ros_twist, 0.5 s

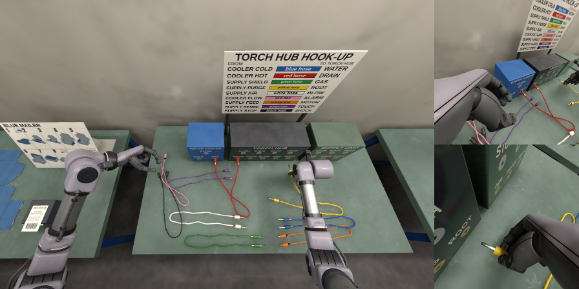R 450 -400 56, 14 50 -86, 1 -87 -50, 9, tips 14 33 125, 21 58 126, 5 56 126, -12 43 55, -28 40 51. L 422 243 278, -29 -63 -72, -95 27 14, 23, tips 15 -28 124, 22 -66 125, 5 -66 125, -11 -40 66, -27 -38 59. Base. Head 0 64. Camera 222 0 873, 44 0 -90, 0 -100 0

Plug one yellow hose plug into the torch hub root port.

right_twist: {linear: {x: 0.050, y: 0.000, z: 0.001}, angular: {x: 0.00, y: 0.03, z: -0.12}}
right_gripper: {position: 0.000}
right_thumb: {thumb_x: 0.000, thumb_y: 0.000, thumb_z: 0.000}
right_index: {index_x: 0.000, index_y: 0.000, index_z: 0.000}
right_middle: {middle_x: 0.000, middle_y: 0.000, middle_z: 0.000}
right_ring: {ring_x: 0.000, ring_y: 0.000, ring_z: 0.000}
right_little: {little_x: 0.000, little_y: 0.000, little_z: 0.000}
left_twist: {linear: {x: 0.000, y: 0.000, z: 0.000}, angular: {x: 0.00, y: 0.00, z: 0.00}}
left_gripper: {position: 0.023}
left_thumb: {thumb_x: 0.000, thumb_y: 0.000, thumb_z: 0.000}
left_index: {index_x: 0.000, index_y: 0.000, index_z: 0.000}
left_middle: {middle_x: 0.000, middle_y: 0.000, middle_z: 0.000}
left_ring: {ring_x: 0.000, ring_y: 0.000, ring_z: 0.000}
left_little: {little_x: 0.000, little_y: 0.000, little_z: 0.000}
cmd_vel: {linear: {x: 0.000, y: 0.000}, angular: {z: 0.000}}
head: {pan: 0.00, tilt: 0.00}
